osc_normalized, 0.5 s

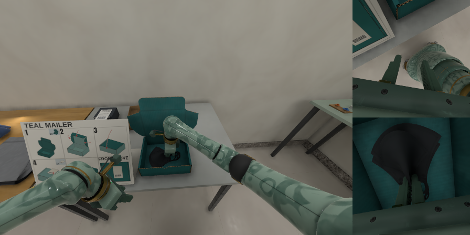R 520 -47 791, 3 14 -99, 99 -15 1, 4. L 352 134 848, 11 -29 -95, -75 -65 11, 40. Base. Head -12 40. Camera 167 -17 1338, 75 -16 -64, -21 -98 0

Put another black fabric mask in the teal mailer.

[0.000, -0.001, 0.004, 0.000, 0.000, 0.000, 0.19, 0.097, -0.005, 0.179, 0.010, -0.016, -0.083, 0.27, 0.000, 0.000, 0.000, 0.000, 0.000]
